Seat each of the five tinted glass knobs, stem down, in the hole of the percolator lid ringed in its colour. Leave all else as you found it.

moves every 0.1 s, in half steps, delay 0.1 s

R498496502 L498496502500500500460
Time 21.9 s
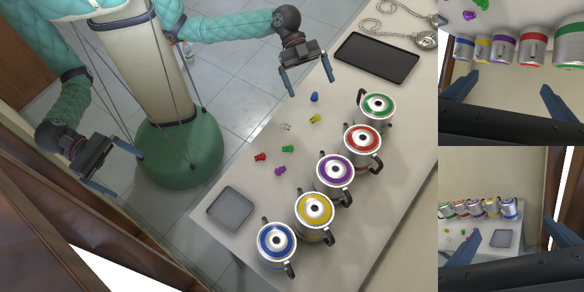C559 R417676337586530458457495410110e328716464 L538697405527544414596495528110e423715515

R498496502 L490502495502508500460
L477510484506518500460
L464518471510532499470
L454524463516544499500
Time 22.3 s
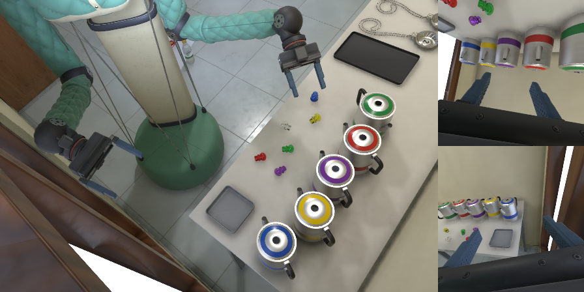C559 R417676336586530458457495410110e328716464 L534699401516548414599495515065e429715518

L449526458518556499500
L447528458520562499500
L447530460520566497500
L445528460520570495500
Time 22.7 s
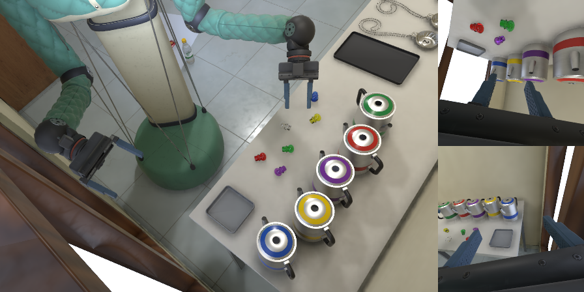C559 R417676337586530458457495410110e328716464 L524706392482559422596494473051e452712522

L446528464519570493500
L452528469517568493500
L452530471517568493500
L456530473515568493500
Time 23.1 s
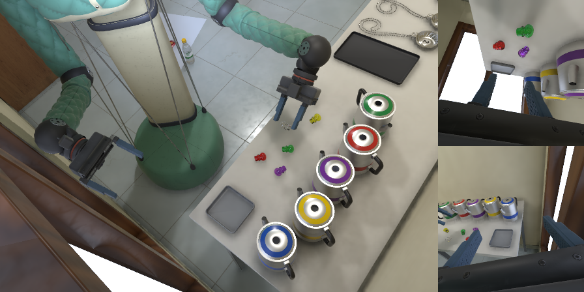C559 R417676336586530458457495410110e328716464 L515712385455568443576496435051e472708520

L456536473511570493500
L458542475509570493500
L459546479507564492500e590462440
L465546486505552492500e587456456
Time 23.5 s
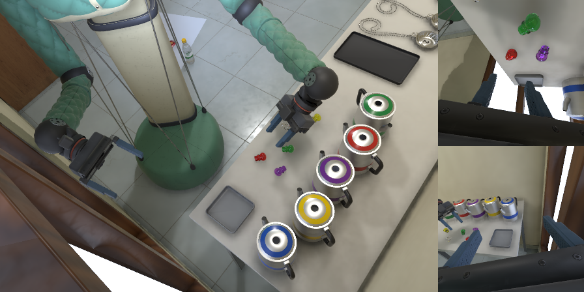C559 R417676336586530458457496410110e328716464 L505723379437575480530499405051e498700508

L472544494502538494500e560468468
L480536497500520496500
L486522499
hold
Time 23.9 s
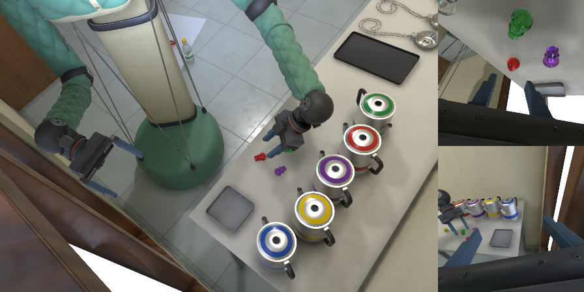C559 R417676337586530458457495410110e328716464 L501731377437577492513500401051e505696504

L498498502500500500500
hold
hold
L498498502
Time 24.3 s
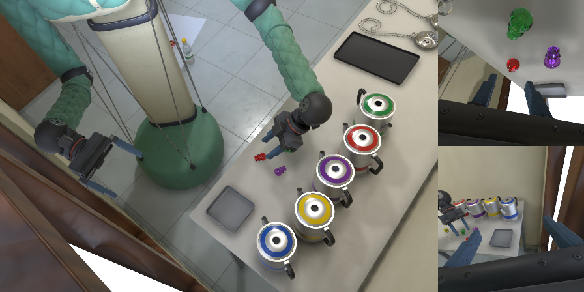C559 R417676336586530458457495410110e328716464 L501731377437577492513500401051e505696504

hold
L496494504
hold
hold
hold
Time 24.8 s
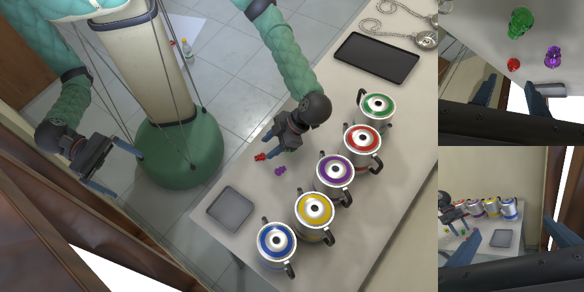C559 R417676337586530458457495410110e328716464 L501731377437577492513500401051e505696504

L490522499
L482544499500500500496
L480550499
L482542499
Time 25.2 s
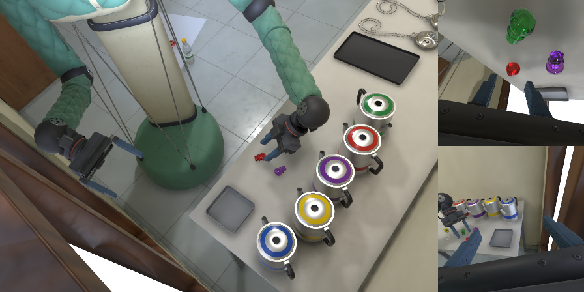C559 R417676337586530458457495410110e328716464 L499736377437577492513500401051e503697504

L486530501
L490516501
L496506502
hold
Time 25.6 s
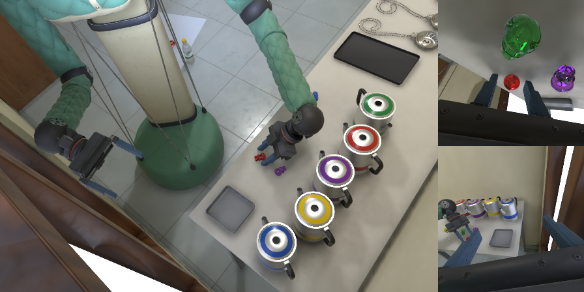C559 R417676336586530458457495410110e328716464 L497743377436577492513500401047e501699504

hold
L500496502500498498460
L500496502500498498460
L498496502500500500460
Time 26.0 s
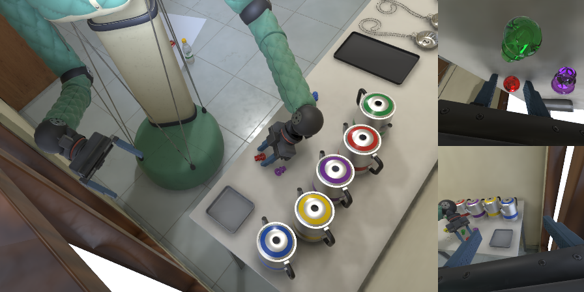C559 R417676337586530458457495410110e328716464 L497743377437577492513500401047e501699504

L498496500500500500460
L498496500500500500490
L498496502498500500490
L498492502498500500490
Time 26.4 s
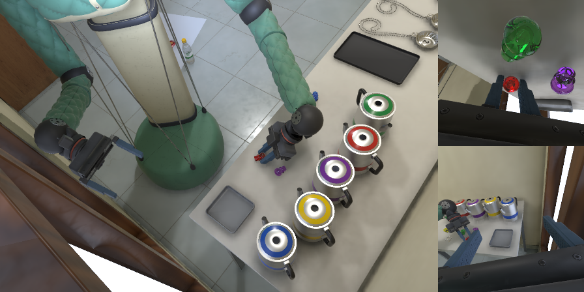C559 R417676336586530458457495410110e328716464 L497743377437577492513500401027e501699504

L500476502500500500500
L502454502
L502430502
L502418502
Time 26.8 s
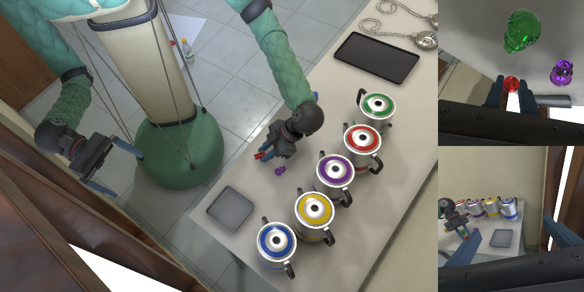C559 R417676336586530458457495410110e328716464 L497737377437577491514500401027e503697504

L502444502
L500476502
hold
hold
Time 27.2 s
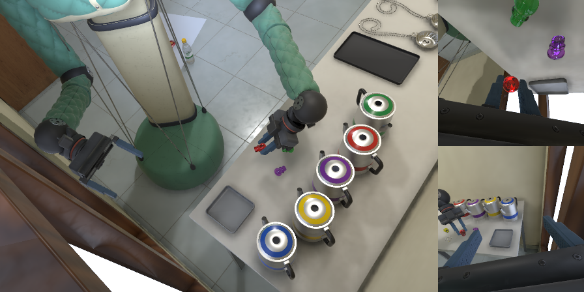C559 R417676337586530458457495410110e328716464 L498728377437577491513500401027e504696504

L502476502496502494500
L508456501493504485500
L524436498488506473500
L542430497483510463500
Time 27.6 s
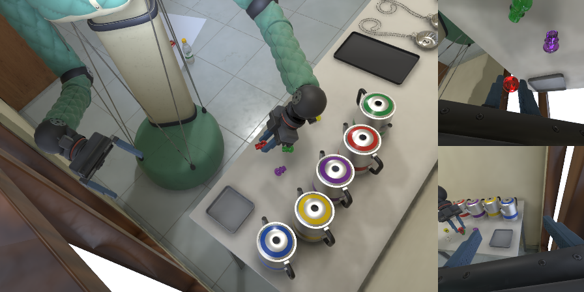C559 R417676336586530458457495410110e328716464 L500721376445583489511494401027e508694505

L565428494481512455500
L579436493482514449500e564450504
L591446494482514447500
L597454493484516445500
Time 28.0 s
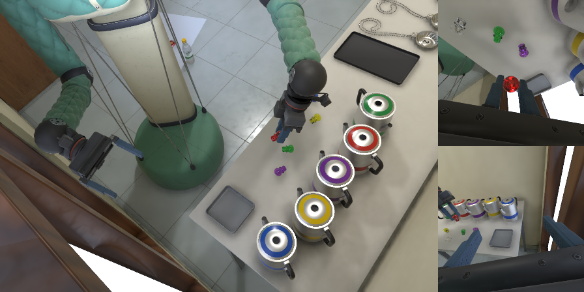C559 R417676337586530458457495410110e328716464 L514709375471594483498481402027e518686507

L601460491486516443500
L603466493490516443500
L607470493492516441500
L605474491494514441500
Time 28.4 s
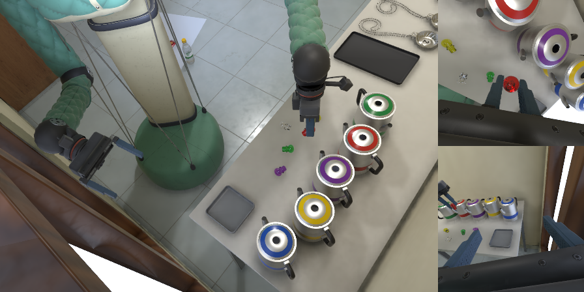C559 R417676337586530458457495410110e328716464 L539702373513596475476479405027e534670511

L605480491496514442500e548438503
L605486491500514442500e546438501
L591496492502512448500e534452496
L573502493501510456500e523468492
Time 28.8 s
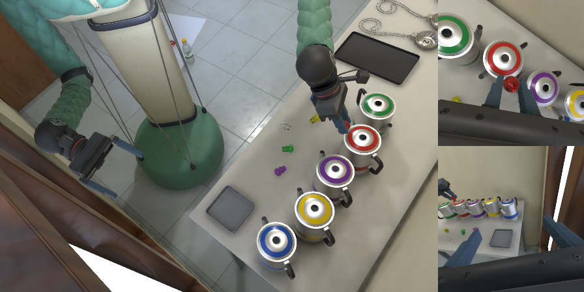C559 R417676337586530458457495410110e328716464 L560699371547584472460491409027e543657512

L552508496502506466500
L534514498502504478500
L518512497501502488500
L510510499
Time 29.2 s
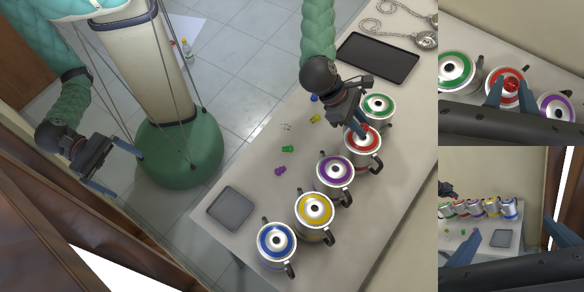C559 R417676336586530458457495410110e328716464 L569702370559575471456500410027e545655512

hold
hold
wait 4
L498494502
hold
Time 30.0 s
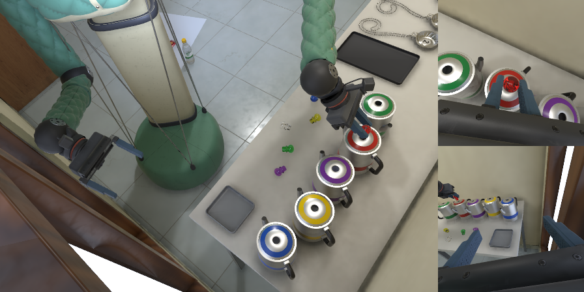C559 R417676337586530458457495410110e328716464 L569703370560574471456501410027e545655511

hold
hold
L498498502
L498500502
L498502502
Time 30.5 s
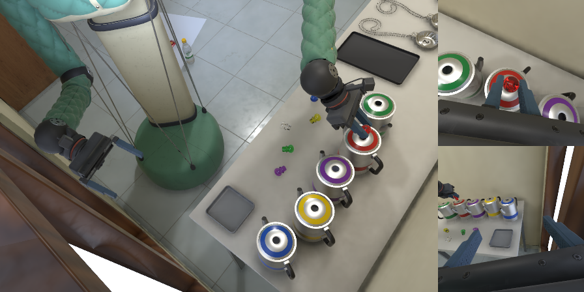C559 R417676337586530458457495410110e328716464 L569703369560574471456501410027e545655511

L498504502
L498506502
L498506502
L498506502
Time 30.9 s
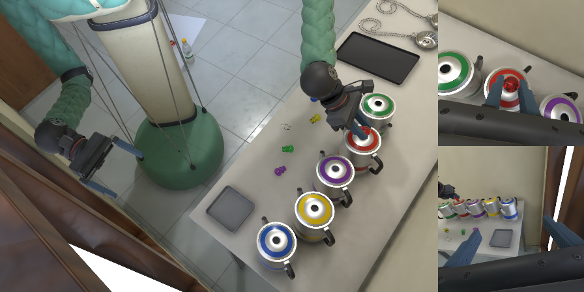C559 R417676336586530458457495410110e328716464 L569705369560574471456501410027e544656511

L498506502
L498506502
L498506504
L498506504
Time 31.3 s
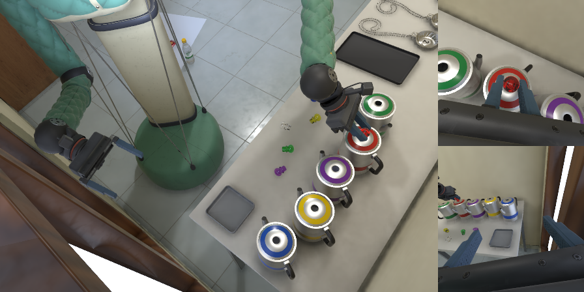C559 R417676337586530458457495410110e328716464 L570707369560574471456501410027e543657511

L498506502
L496504502
hold
hold
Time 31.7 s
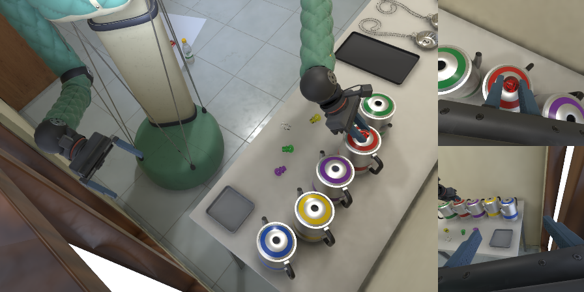C559 R417676337586530458457495410110e328716464 L569709369560574471456501410027e543658511

hold
L498496502500500500512
hold
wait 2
L496492504500500500512e504496494
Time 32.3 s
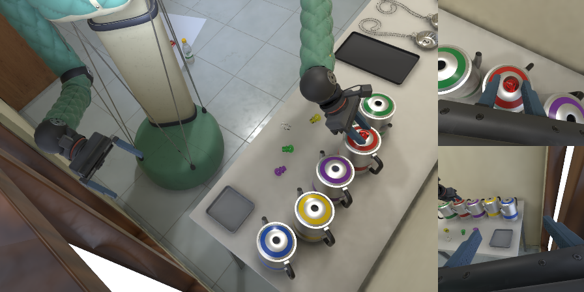C559 R417676336586530458457495410110e328716464 L569709369560574471456501410039e543658511

L485476509e508490499
L471460514500498504500
L444458522503494520500
L422466529507490537500
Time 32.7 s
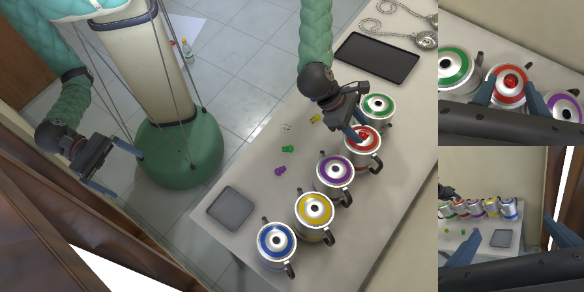C559 R417676336586530458457495410110e328716464 L565704371558576471457499410051e544657513

L404492529511486551500e481530489
L398520527514482559500
L400542525516480561500
L402556525518480561500
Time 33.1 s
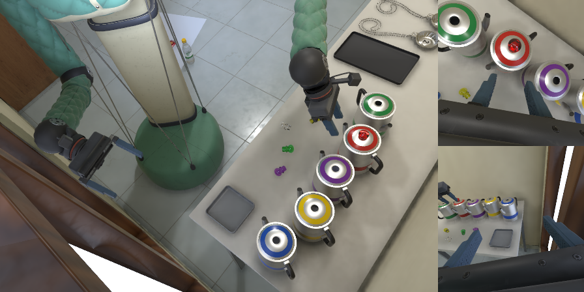C559 R417676337586530458457495410110e328716464 L546704377529594483468493406051e537666511

L406568524520480560500
L412574522520480556500
L429574517519484547500
L449568512515488537500
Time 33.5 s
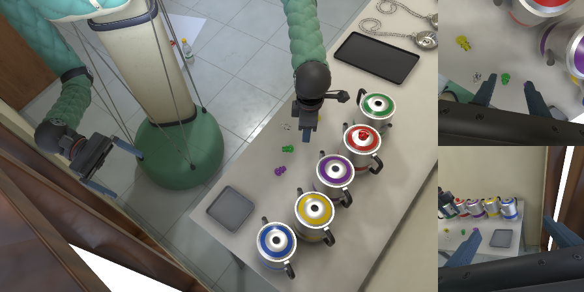C559 R417676336586530458457495410110e328716464 L528719381490599497485496401051e525680507

L467552508510492523500
L482538505505496510500
L492520503
hold
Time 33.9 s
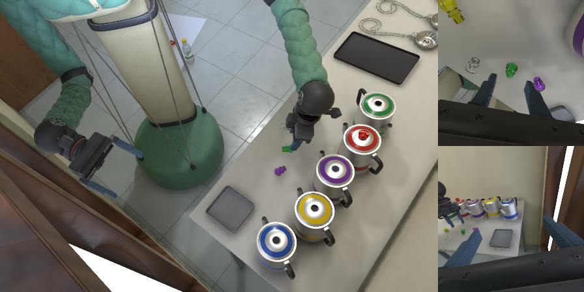C559 R417676336586530458457495410110e328716464 L522730382476597503490500401051e521684506

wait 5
L500496502
hold
hold
hold
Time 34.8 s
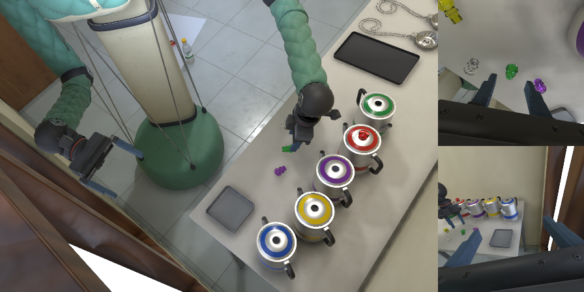C559 R417676337586530458457495410110e328716464 L522731382476597503490500401051e521684506

L494522502
L492546503500500500496
L492554503
L492546501
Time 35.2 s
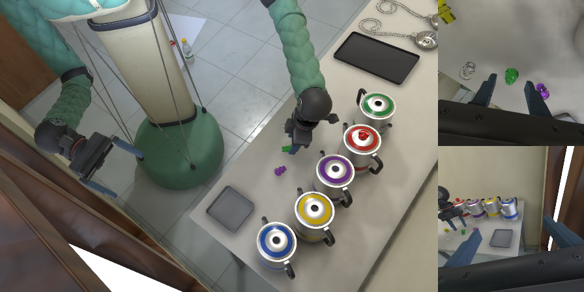C559 R417676337586530458457495410110e328716464 L521739382476597503490500401046e519686506

L492530501
L496516502
L498504502
hold
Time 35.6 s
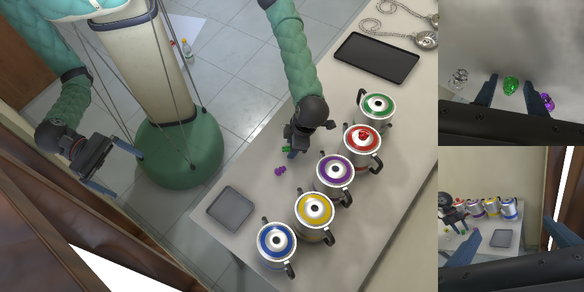C559 R417676336586530458457495410110e328716464 L520744382476597503490500401047e517687506

L498496502500500500460
L500496502500500500460
L500496502500500500460
L498496502498500500473
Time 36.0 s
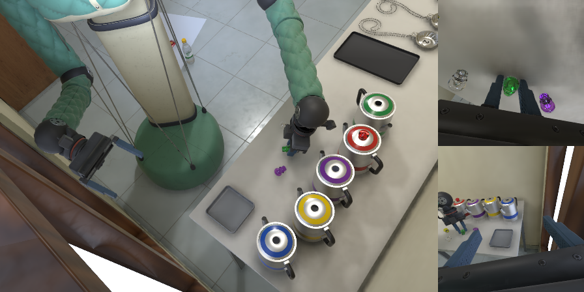C559 R417676337586530458457495410110e328716464 L520744382476597503490500401027e517687506

L498494502
L498476502
L500454502
L500430502
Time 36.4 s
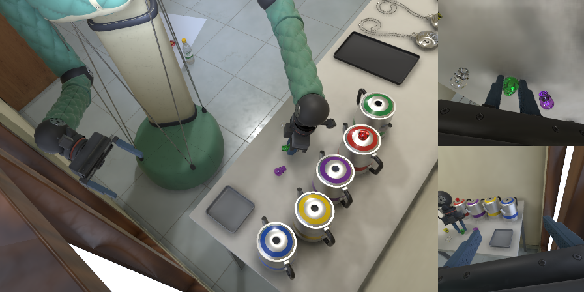C559 R417676336586530458457495410110e328716464 L520741382476597502490500401027e517687506

L500418502e527478490
L498442502
L500474502
hold
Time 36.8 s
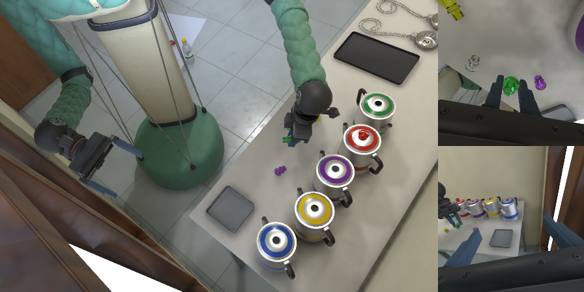C559 R417676337586530458457495410110e328716464 L521729382476597502490500401027e521683506

hold
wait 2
L496498502
hold
hold
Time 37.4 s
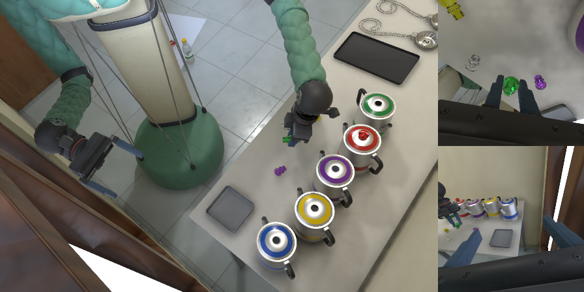C559 R417676337586530458457495410110e328716464 L521729382476597502490500401027e521683506

hold
L502474502499500492500
L512450503495502482500
L532428508492504467500
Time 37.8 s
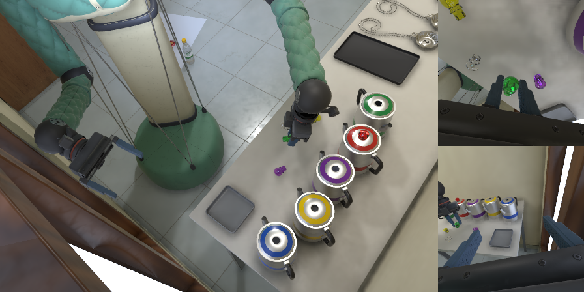C559 R417676336586530458457496410110e328716464 L522724382482598501489499401027e523681507

L549422513489506457500
L573422519486506449500
L593430524484506441500
L604442527486506437500
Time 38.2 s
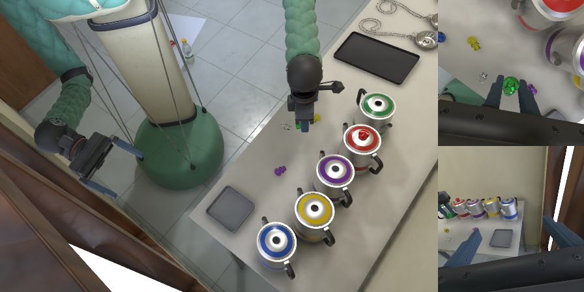C559 R417676337586530458457495410110e328716464 L534711385511599493485495401027e531673513

L606452527486506437500
L612458528486506437500e533436550
L612466530486506437500e525442550
L612472530488506435500e517454545
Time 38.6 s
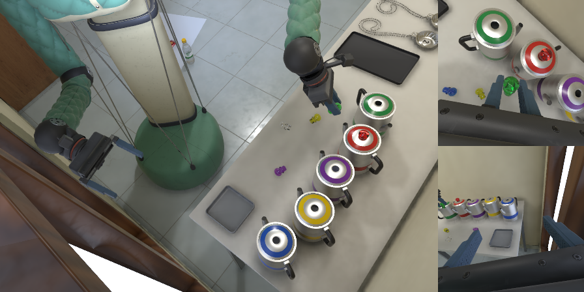C559 R417676337586530458457495410110e328716464 L560701391557580482477494403027e540656527

L608480530488504435500e509468537
L597490525490504441500e502482526
L579500520491502451500e499492514
L555508512495502464500
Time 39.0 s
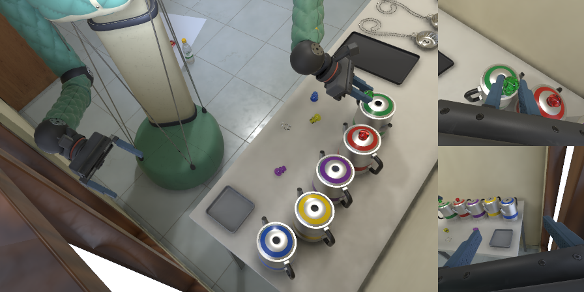C559 R417676337586530458457495410110e328716464 L580699396583550475473498404027e541651534

L538514507496500474500
L522514504497500486500
L510510503
L504504504
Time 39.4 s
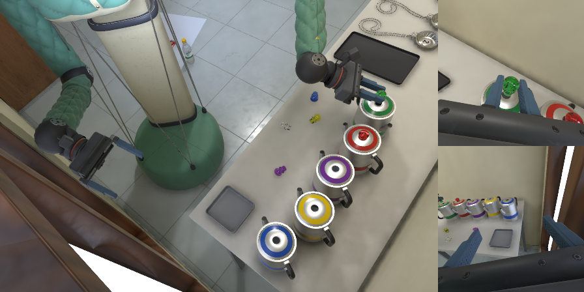C559 R417676336586530458457495410110e328716464 L586702397589539474472500404027e540652534

hold
hold
hold
L498498502
L498500500
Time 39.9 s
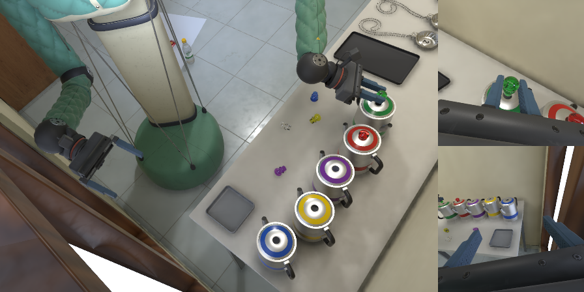C559 R417676337586530458457495410110e328716464 L586703397589539474472500404027e540652534

L498504500
L498506502
L498508504
L496508502e503502490
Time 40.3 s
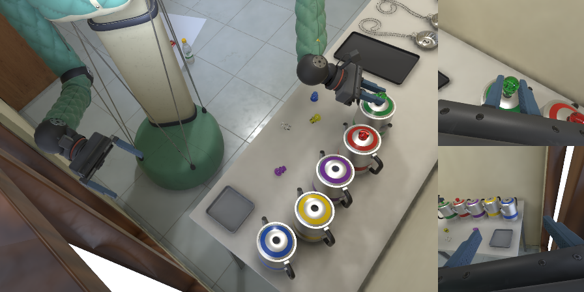C559 R417676336586530458457495410110e328716464 L587704397589539474472500404027e539653534

L496508502
L498506502
L498506502
L498506502
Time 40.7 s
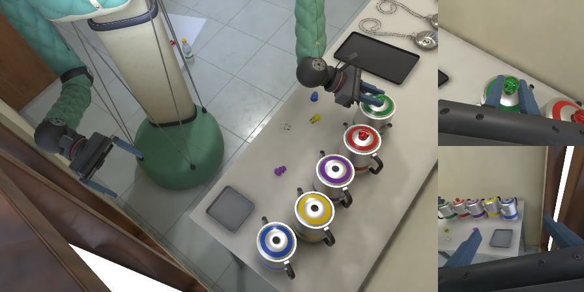C559 R417676336586530458457495410110e328716464 L586707397589539474472500404027e539654533

L498506502
hold
hold
L498498504500500500512
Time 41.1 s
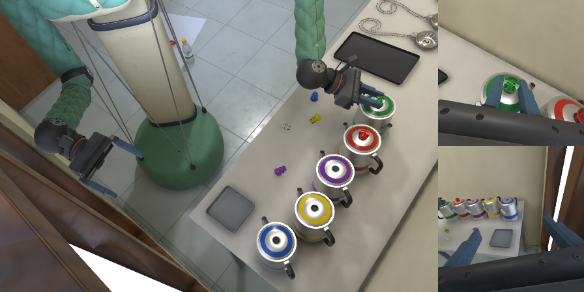C559 R417676337586530458457495410110e328716464 L586708397589539474472500404027e539655533

hold
hold
hold
L496492502500500500512
L481482507500500502500
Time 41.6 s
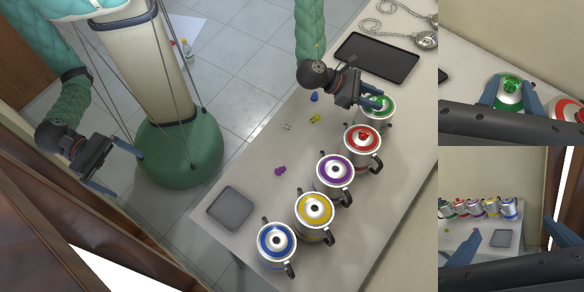C559 R417676336586530458457495410110e328716464 L586709397589539474472500404039e538655533

L465472512496500506500e499494512
L453474515486502523500e490496529
L451484517479502541500e479502543
L451498519476500552500e473506548
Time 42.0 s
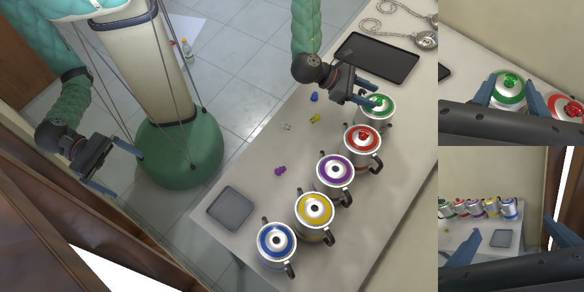C559 R417676336586530458457496410110e328716464 L579705399583547471472491404051e536654540

L453508519476498558500e473506544
L455516517479496565500e477504537
L457518517483496567500e484500529
L459520517487492565500e491498519
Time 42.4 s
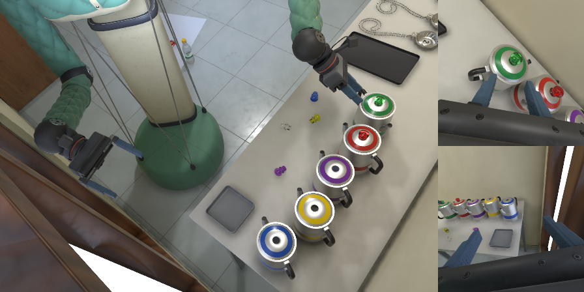C559 R417676337586530458457495410110e328716464 L570707402558573463484465408051e530655549

L459524517493490566500e495498510
L459526517497488566500e500498500
L459528519501486566500
L460530521508486565500
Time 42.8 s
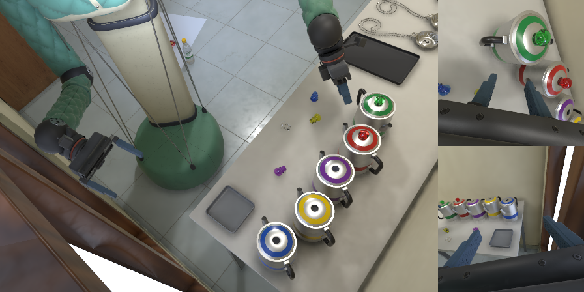C559 R417676336586530458457495410110e328716464 L562712405526588461507458409051e529654551

L460534521514484563500
L461538519518482563500
L461540517520482560500
L465540516520484554500e509518463
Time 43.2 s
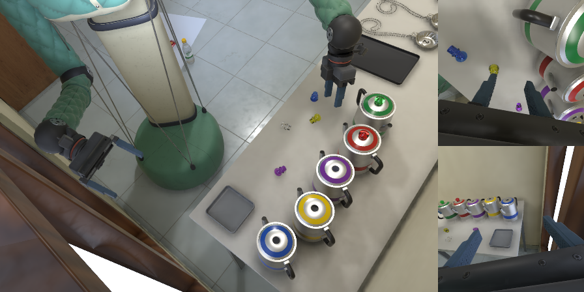C559 R417676337586530458457495410110e328716464 L553721409483594470536478410051e529659546

L469538512519486543500
L479532507512492527500
L486528505507496513500
L492516503504498504500
